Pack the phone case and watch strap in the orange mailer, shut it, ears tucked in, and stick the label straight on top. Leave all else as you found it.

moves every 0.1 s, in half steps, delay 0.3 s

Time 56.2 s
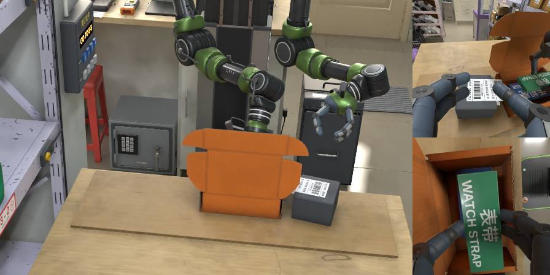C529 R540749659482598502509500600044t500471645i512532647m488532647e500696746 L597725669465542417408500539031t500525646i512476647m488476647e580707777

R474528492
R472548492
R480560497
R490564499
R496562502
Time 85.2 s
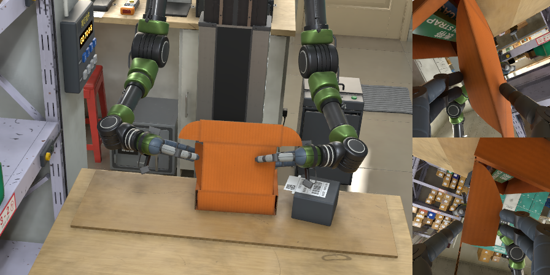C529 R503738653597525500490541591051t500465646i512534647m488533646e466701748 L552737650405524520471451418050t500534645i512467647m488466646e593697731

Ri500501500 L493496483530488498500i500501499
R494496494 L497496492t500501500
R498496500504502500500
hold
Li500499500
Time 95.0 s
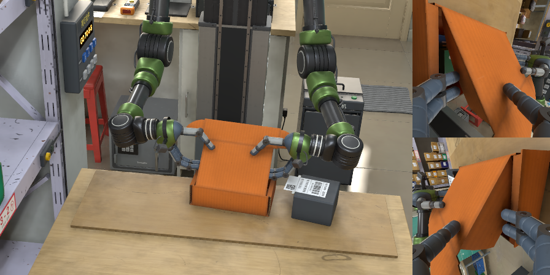C529 R510747670583554488447584508057t500462645i512535646m488537646e470704759 L553747662421559515441420506060t500539645i512462647m488463646e592698733

R492498501481504569500 L516500501460498447500t500498500i500499499
R494498502483502569500 L510502503462500443500
R498498506485502569500 L506502506466498440500t500499500i500499500
R501496508487506567500 L501498508470494438500i500499500
R505492512487514567500 L499496512474486438500
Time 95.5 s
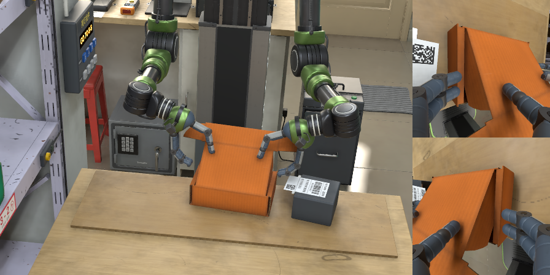C529 R507747670549582472415552504058t500461646i512536647m488537646e473707772 L559747662445583489418448523058t500538645i512465647m488463646e589704749

R509490515487520565500 L497496514476478438500
R511490515488524563500 L499496516478474438500
R513490519486526559500t500501500i500499500m500499500 L499496516482468443500t500504500i500496500m500496500
R512494525481524549500t500506499i500495499m500495500 L499500516493456453500
R512498533475522538500t500501500i500499500m500499500 L501506516502444466500t500504500i500496500
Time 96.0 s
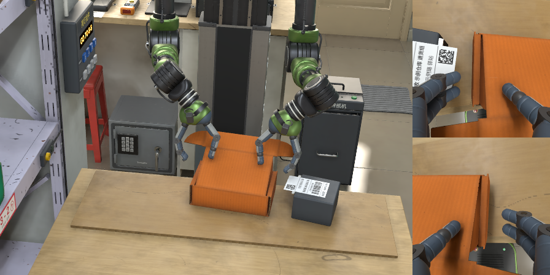C529 R507747672505593463401508507057t500462646i512537647m488537646e475707778 L560747663485594469403492524058t500538645i512463646m488463646e585706762

R511504541472520530500t500507499i500494500m500495500 L501510518508436476500t500503500
R511508545468510522500t500499500i500500501m500499500 L501514518511436487500t500508500i500493500m500494500
R509514551467492510500 L503518518512440501500t500510500i500493500m500493500
R508520555468470500500i500502500m500501500 L505522516513448513500t500510500i500494500
R506526559471454490500 L505524514514456523500t500508500
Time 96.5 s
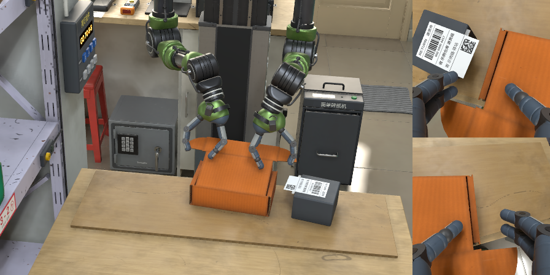C529 R508747677468583454406477524051t500466645i512534646m488534646e473707784 L561748666524592468403523493067t500543645i512459646m488459646e583707768

R504528560471444484500 L507526513514462529500
R502528558473440482500 L507526511512464533500t500503500
R501524550475446482500 L507524511510468531500
R500514534481464487500 L506516506507478521500t500500499
Lt500499500
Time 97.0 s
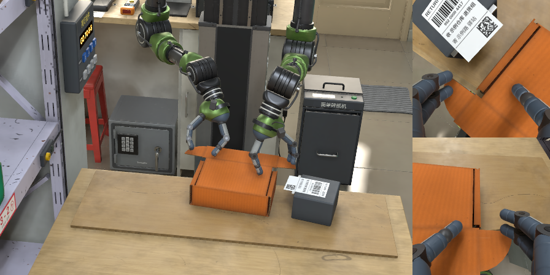C529 R510751687479571433402481510052t500465645i512534647m488534646e463704802 L562752669525596487410518461083t500553645i512453647m488453646e583707767

Lt500497500
hold
L502502502t500496501
Lt500495501
R502500502 Lt500495501
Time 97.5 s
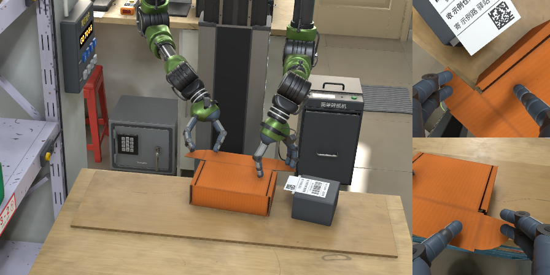C529 R511754693502563423401490488052t500465645i512534647m488534646e462701813 L563755670512599494414507449084t500554645i512452647m488453646e584707768

Lt500495500
R502502502494500498500 L504504502500502500500t500495500
R504508504478502493500 L504506502495504508500t500495500
R503516508467504486500 L506510502493506516500
R501520510467506478500 L506514502488506523500t500496501
R495520508476508468500 L506516504486504527500
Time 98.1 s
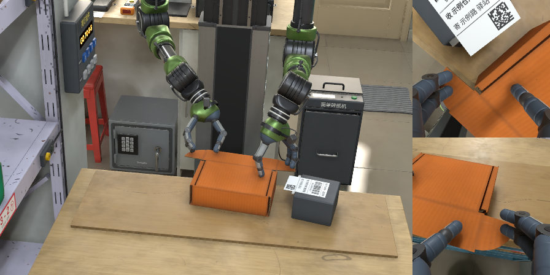C529 R511754693503562422401490488052t500465645i512534647m488534646e462701813 L563755670511599493414506449081t500550645i512452647m488453646e584707768

R492520503489506459500 L506518504486502531500
R494518500499500450500 L504520506486496535500
R500516496504496444500 L502520506487490539500m500499501
R506512494506494444500m500500501 L499520508489482541500t500499500
R512512495504494446500 L495520512493474544500
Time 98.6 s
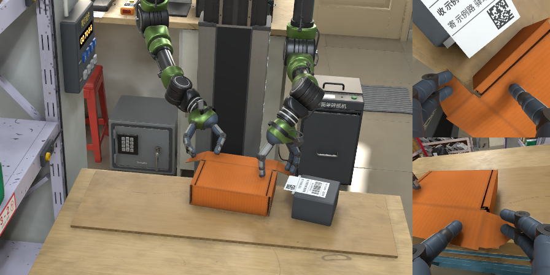C529 R511758694511548413401508492052t500465645i512534647m488534646e462699816 L563757670493599485414487451078t500547646i512452647m488453646e584707773

R514510495503494454500 L493518512495472540500t500501500
R510506497500496468500 L493512510498480528500
Rm500498500 Lt500502500m500501500
L498504504500496506500
hold
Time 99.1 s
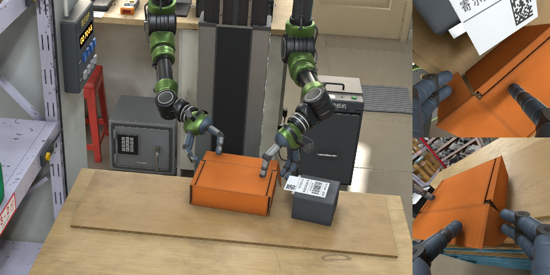C529 R514761693531543415410542489053t500465645i512534647m488535647e469701813 L562761672469592477429461441078t500547646i512452647m488451647e584707779

Rm500498499 L498500502
Lt500501500m500501500
Lt500501499
hold
R500500498m500498500
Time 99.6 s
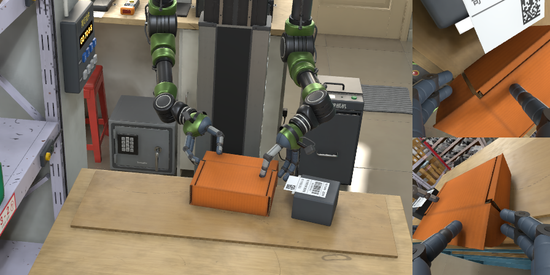C529 R514761693533541415412547489052t500465645i512534647m488534647e470702812 L562761672465591476432458439080t500549646i512452647m488451647e583707781

hold
hold
Lm500502499
hold
Lt500500501
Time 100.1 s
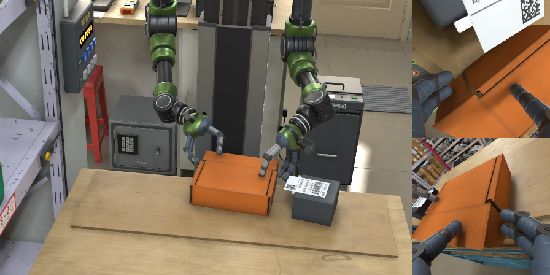C529 R514761692533541415412547489052t500465645i512534647m488534646e470702811 L562761672466591476432458439081t500549645i512452647m488452647e583707781

hold
R502506498488498499500 L500500502500498502500
R504514496474494498500 Lm500502501
R504520494458492501500 L500502502498498502500t500499500
R500520494449492507500
R500518494458492503500 L498500502500498502500
R500516494472492494500 L498500504504494504500m500501500
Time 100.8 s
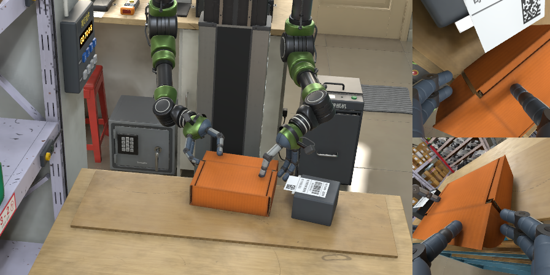C529 R514762692535534413413546483052t500465645i512534647m488534646e471703810 L562761672465590476433458439081t500550646i512452647m488452646e583707781

R502514494485488483500t500501501 L496500504506490506500
R502514494494486476500 L496500506506488506500
R504510494499490484500t500502501m500499501
R504504498504500500500t500502500i500499500m500497500 L498500502500500500500
R504496504511510519500t500505499i500496499m500493499 L500500498496508496500
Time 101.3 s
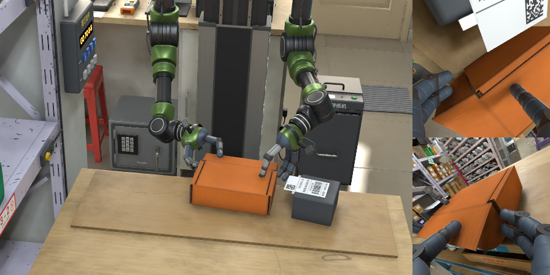C529 R514764691541512410416544467054t500463645i512534647m488534646e473705799 L561761672464590475436457437080t500549646i512452647m488452647e583707782

R501488508516518533500t500506499i500495499m500492499 L502500496495514492500m500504500
R499486510514518535500t500506499m500492499 L504500496493514491500t500500499m500505500
R497490508508516527500t500506499i500497500 L504500496494512494500
R498498502491510519500t500506499 Lm500501500
R496510498473504516500t500504500 L500500498498504498500t500499500m500499500
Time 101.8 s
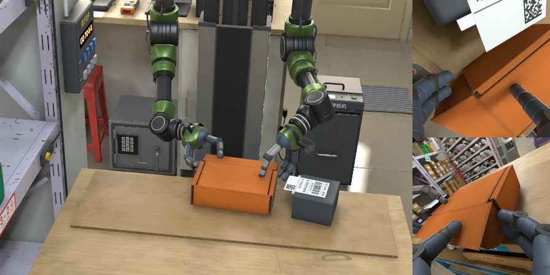C529 R515764691538518409413541472050t500465645i512531646m488534646e473705800 L561761672465590475433457439080t500549646i512452647m488451646e583707782

R496512498471500512500m500498500 Lm500498500
R496510498479500509500t500503500i500501500m500499500 Lt500499501
Rt500503500
Rt500502500i500504501m500503501
Rt500501500
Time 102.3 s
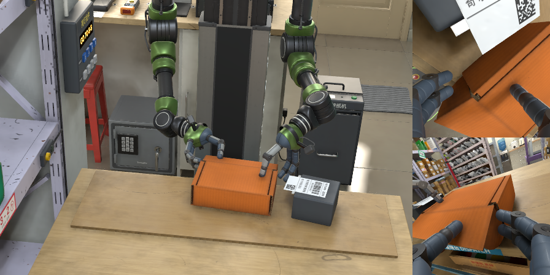C529 R514763691531512406408527473047t500465645i512528646m488530646e471704804 L562761672466590474430457443079t500549645i512452647m488453646e583707781

Ri500503500m500503500
Rt500501500i500503500m500502500
Rt500501500i500502500
R500506500 L500502498
hold
Rt500502500
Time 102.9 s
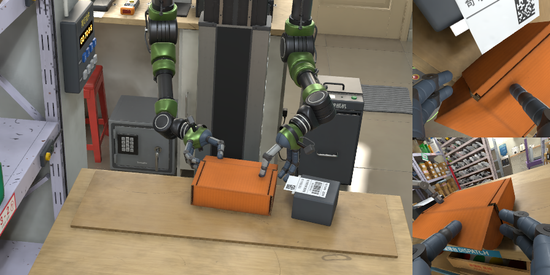C529 R514763691531510405407525472052t500464646i512533647m488533647e471705802 L562761672465590474430457443079t500549646i512452647m488452646e583707781

L500502498t500501500
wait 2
R494514502513502513500t500503500 L500502500500500496500
R488520501522504524500 L500502500501500492500
R488520503522504524500
R490516503 Lt500499500
Rt500505499 L500502500
Rt500506499 L500502500502500498500
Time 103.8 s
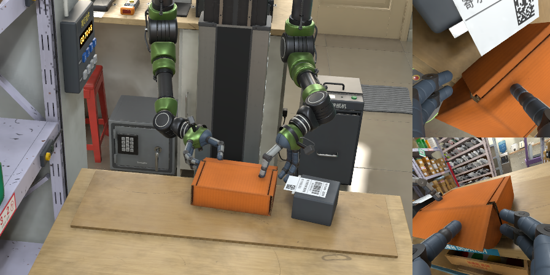C529 R514764691530515406406523474053t500463646i512534647m488533647e471704804 L562762671467591474429458443081t500550645i512452647m488452646e583707780

Rt500508499
Lt500498500
Rt500509499
Rt500510499 Lt500497501
R496506502 L500500498
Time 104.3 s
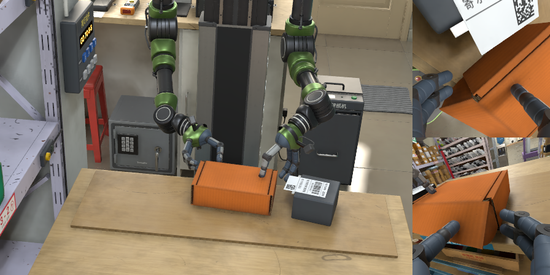C529 R513765691528522407405519476055t500461646i512534647m488533647e471704806 L562761671468591474429459443081t500550645i512452647m488452646e584707781

R496500500t500511499 L500496498500502498500
R496498500 L500484498498504498500
L500460498494508498500t500497500
L492436497496514494500t500499500
Rt500501500 L470418498507528486500t500501499
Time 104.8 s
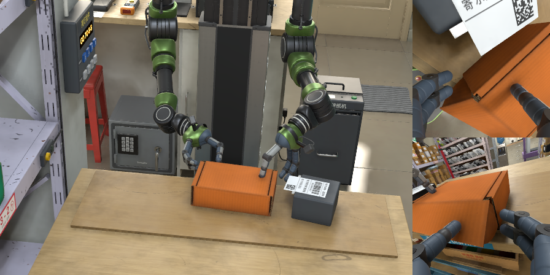C529 R513766691528523407405519476050t500466645i512534647m488533647e471704807 L562761671468591474428459443080t500550646i512452647m488452646e584707780

Rt500499500 L441426484514544477500
Rt500497501 L413456450514558465500
Rt500495501 L394486414507568458500t500501500
Rt500495501 L383502392497570458500
Rt500496500 L380504385489570463500
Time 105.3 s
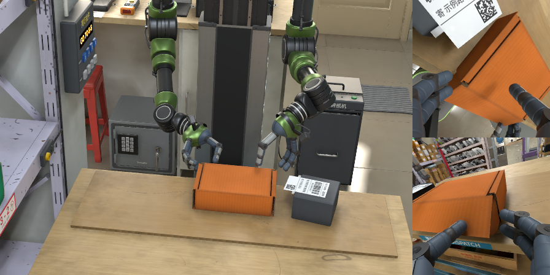C529 R512765691527523407404518476045t500471645i512534647m488533647e471703807 L558750670471594480419465454079t500548645i512452647m488452646e584707776

Rt500497500 L377504389484568469500
Rt500497500 L381508402482566475500
L393514420483560479500
Rt500499500 L418518444487548485500
Rt500501500 L450512468491530491500
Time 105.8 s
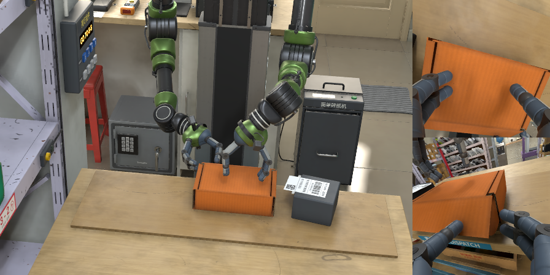C529 R512765691527524407404518476051t500465646i512534647m488533647e471703807 L537750650491599488400491497080t500549645i512452647m488452646e578702742

L477506486
hold
hold
L502500502500500502500
hold
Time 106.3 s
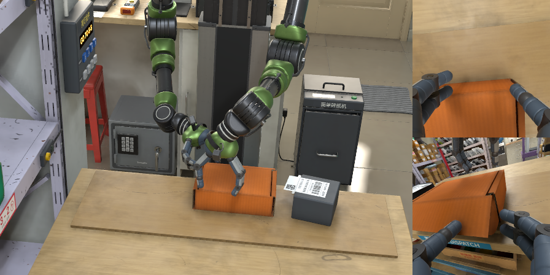C529 R512765691527524407404518476052t500464646i512534647m488533647e471703807 L521752639497598481404503528080t500549645i512452647m488452646e568693726

hold
R496498498500500496500 L509520493500492500500
R490494495499498490500 L517538485500484500500
R485492489497498484500 L517552489
R481492487497496482500 L512552501500490500500
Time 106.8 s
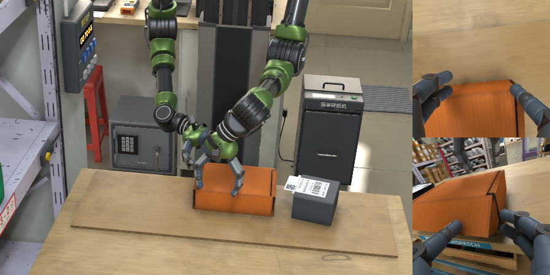C529 R512765691527523407404518476052t500464646i512534647m488533647e471703807 L521753639496598481404502528080t500549645i512452647m488452646e568693726

R485500485498492496500 L505538510
R489508481501486514500 L503522512
R496516478503480538500 L501508510
R498516468506476557500
R499514460507474569500t500502500
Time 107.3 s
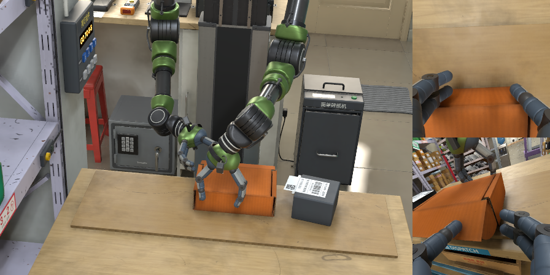C529 R510764689531520407407525474052t500464646i512534647m488533647e474704804 L523761637498598481402502521080t500549645i512452647m488452646e569693725

R499510456507476573500
R497506458504482560500
R497504460503488546500t500503500
R496502466500494530500t500505500
R496502468501498520500
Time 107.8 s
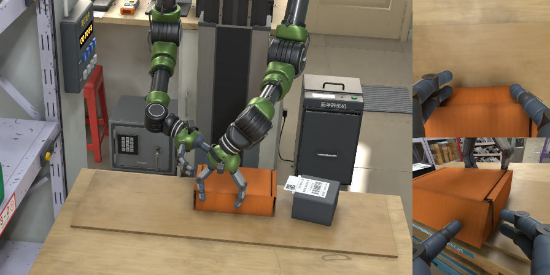C529 R510766683538535414409495458053t500463646i512534647m488533647e475705800 L523762638497598481402501520080t500549645i512452647m488452646e569693726

R496500470499500514500t500507500
R496500472t500508499
R498498478t500509499
Rt500510499 Lt500500501
R499498488498504504500
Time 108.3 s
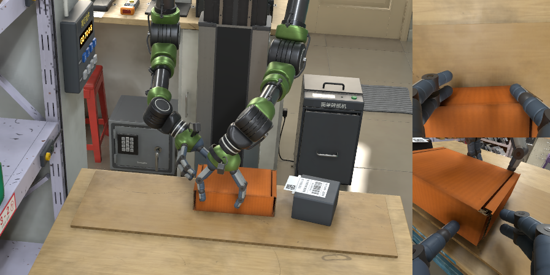C529 R509767678535544417415477452056t500461646i512534647m488533647e474706795 L523762638497598481402501520080t500549645i512452647m488452646e569693726

Rt500511499
hold
Rt500512499
Rt500512499 Lt500499500
Rt500513499
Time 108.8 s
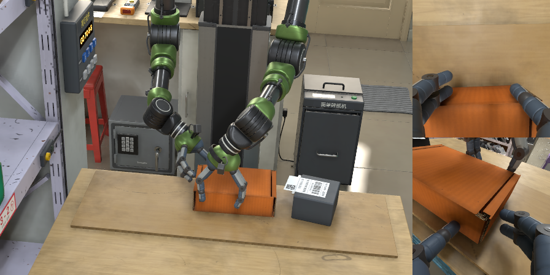C529 R509767676535545418416476452055t500462645i512534647m488533647e474706794 L523762637497598481402501519080t500550646i512452647m488452646e569693726

R496494502 L502506504t500499499
R490488523 L500504494
R483466541496502500500t500502500i500492500m500491500 L501490488
R476436550494498498500t500496500i500488500m500488500 L501462486
R483402549490488499500i500488500m500489500 L505428490504504498500t500491500i500509500m500509500
R498368536486480503500t500510499i500498499m500498499 L512402497514504497500t500487500i500512500m500512500
R530358526485468515500t500504500i500497500m500497500 L534390502526506498500t500487500i500512500m500512500
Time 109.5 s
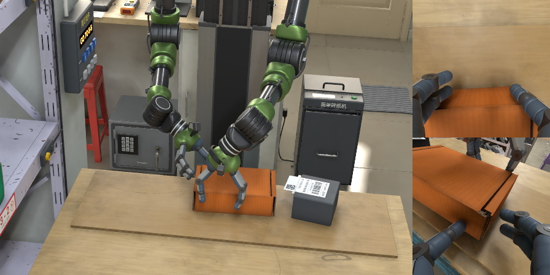C529 R508766678534544417416475452044t500471645i512532647m488532647e474706797 L523762636498598481402501520080t500549645i512452647m488452646e569692724

R568368525484460531500t500510500i500498500 L564384502538504501500t500488500i500512500m500512500
R607414523485456549500t500506499i500493499m500493499 L596384501542500507500t500488500i500512500m500512500
R633476521483460565500t500516495i500485496m500485496 L619388496537496513500t500488500i500512500m500512500
R643534514481470573500t500501500i500500501m500499500 L633396495527490520500t500499500i500501500m500501500
R646572504477480575500t500506499i500497499m500497499 L641406496514484527500t500493499i500506499m500506499
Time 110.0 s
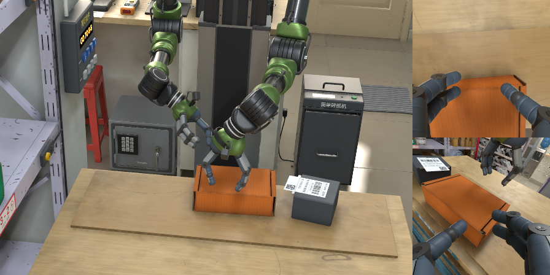C529 R510742686544540420426466442033t500472645i512522646m488522647e475704806 L527745635498600492403500523052t500534645i512465647m488465647e569689719

R645590494471488572500t500496503i500507502m500507502 L646418500498472536500t500497500i500504500m500503500
R646596482465494570500 L650432510479462545500t500496500i500505500m500505500
R647584466459504567500m500505501 L624462533464450552500i500501500m500501500
R648564450454514563500 L574504559456440553500t500489497i500508498m500509498
R635530437452524557500 L515546579459440545500t500499500i500502500m500502500
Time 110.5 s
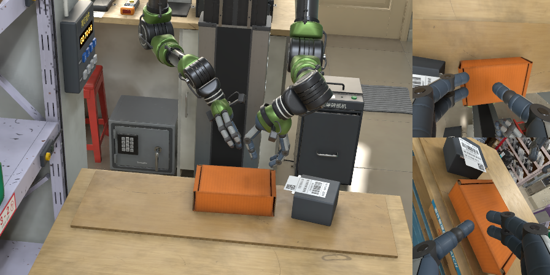C529 R537748687537551422463431438017t500482644i512516645m488515645e467706795 L552724634483598508403482514030t500523645i512476646m488476646e582686713

R611494429453532547500 L466578588470448534500t500495499i500505499m500504499
R574474439462530533500 L440592584483462519500t500505502i500498501m500498501
R539474461477520518500 L437594576491474509500
L450574557498484502500
R502494494 L469546536
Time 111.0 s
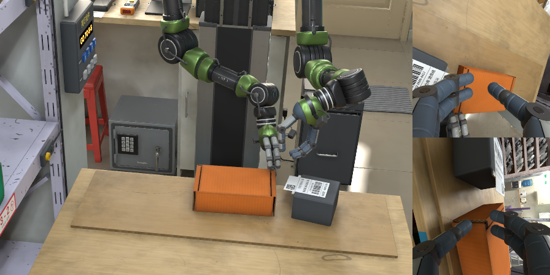C529 R564760676508535407494407464024t500479646i512520647m488520646e489705771 L565726644456586473413452488019t500518644i512482646m488482646e589703745

hold
hold
hold
hold
hold
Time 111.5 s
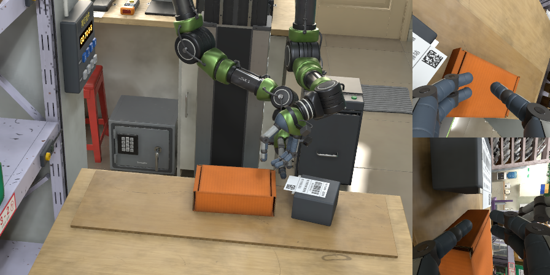C529 R569757671497526403499403474024t500479646i512520647m488520646e500702765 L557739654457583465417448479025t500521646i512480646m488480646e585707763

hold
R496498504 L496496502
R494498504 L496496504
hold
hold
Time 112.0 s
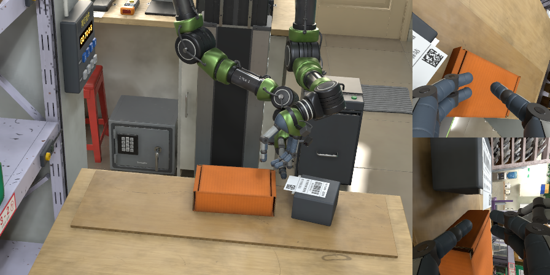C529 R569757671497526403499403474024t500479646i512520647m488520646e500702765 L557739654457583465417448479025t500522646i512480646m488480646e585707763

hold
L498498502
hold
R500498500
R505498490
R511498479
R518498469
R520498465
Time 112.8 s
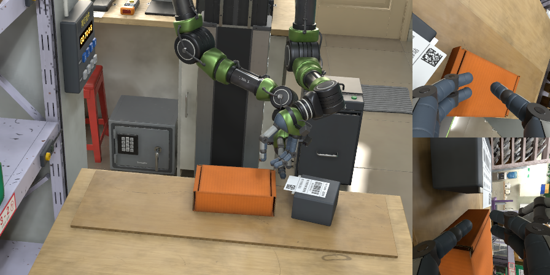C529 R568757671497526403499403474024t500479646i512520647m488520646e500702765 L556739654457583465417448479025t500522646i512480646m488480646e585707763

R521500463500502500500
R520498465
R516498477
R507498488
hold
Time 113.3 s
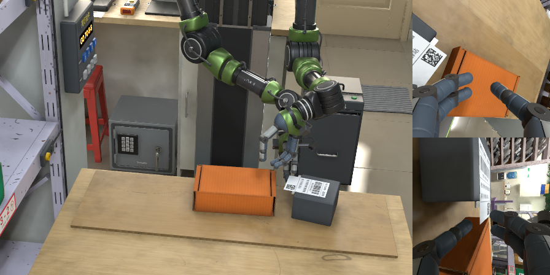C529 R572757664497526403499403474024t500479646i512520647m488520646e505700761 L556739654457583465417448479025t500522646i512480646m488480646e585707763

Rt500505500i500496500m500496500
Ri500495500
Rt500506500i500495500m500496500
Rt500506500i500495500m500495500
Rt500506500i500495500
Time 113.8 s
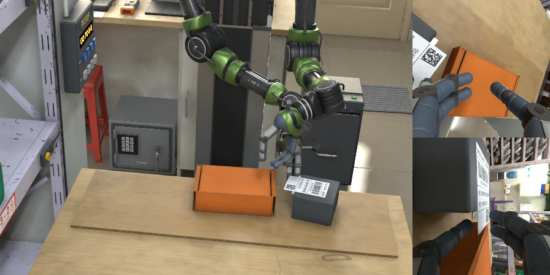C529 R574757662496526403499403474021t500481646i512519647m488519646e508698758 L556739654457583465417448479025t500522646i512480646m488480646e585707763

Rt500506500i500495500m500495500
Rt500506500i500495500m500495500
Rt500506500i500495500m500495500
Ri500495500m500495500
Ri500497500m500495500
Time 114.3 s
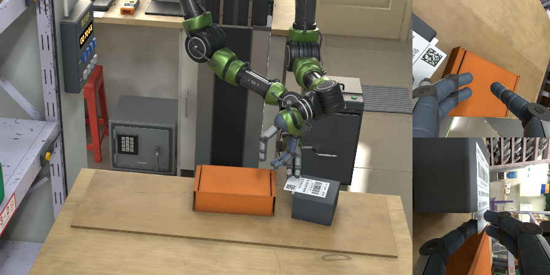C529 R574757662496526403499403474005t500490646i512511647m488512646e508698758 L556739654457583465417448479025t500522646i512480646m488480646e585707763

Rt500502499i500498499m500499500
Rt500506497i500496498m500498499
Rt500507496i500495497m500497498
Rt500507497i500494498m500496498
hold
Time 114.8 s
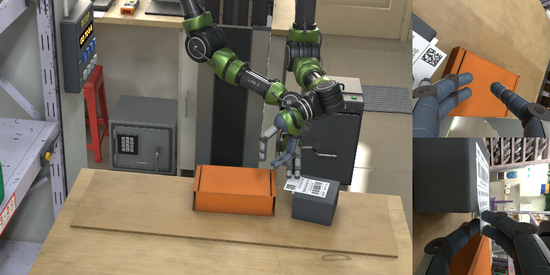C529 R574757662496526403499403474000t500493646i512508647m488508647e508698758 L556739654457583465417448479025t500522646i512480646m488480646e585707763

R496490504 L510486503
R492476505 L530462500
R483458509 L550440499
R471444514500498502500 L562426498
R449438516493494510500 L554436502
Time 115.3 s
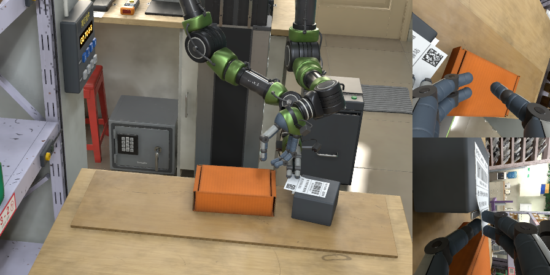C529 R574756662496526403499403474000t500494646i512508647m488508647e508698758 L557738654457583465417448479025t500522646i512480646m488480646e585707763

R421442517484484523500 L534458500
R393452517477476537500
R373460515471470546500 L504492502
R359464514466466552500 L500496502500500500500
R353466514464464556500
